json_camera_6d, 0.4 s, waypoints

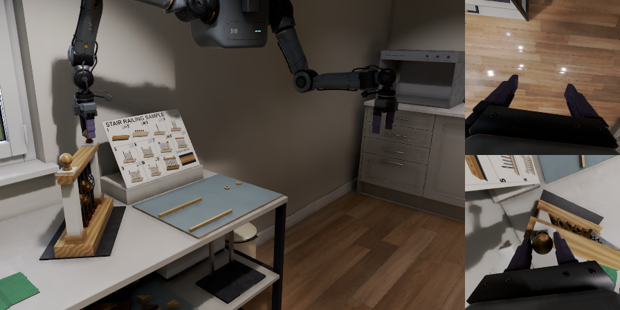R -546 -80 1495, 0 96 30, 64 23 -74, 44. L 613 -109 1608, 0 95 30, 74 -20 64, 94. Camera 698, 0 -95 -30
{"right": {"position": [-0.546, -0.080, 1.495], "rotation": [0.770, -0.191, 0.609, 0.638, 0.226, -0.736], "gripper": 0.044}, "left": {"position": [0.613, -0.109, 1.608], "rotation": [-0.671, -0.223, 0.707, 0.742, -0.197, 0.641], "gripper": 0.094}}

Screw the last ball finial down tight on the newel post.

{"right": {"position": [-0.546, -0.081, 1.495], "rotation": [0.564, -0.240, 0.790, 0.826, 0.159, -0.542], "gripper": 0.044}, "left": {"position": [0.613, -0.109, 1.608], "rotation": [-0.671, -0.223, 0.707, 0.742, -0.197, 0.641], "gripper": 0.094}}
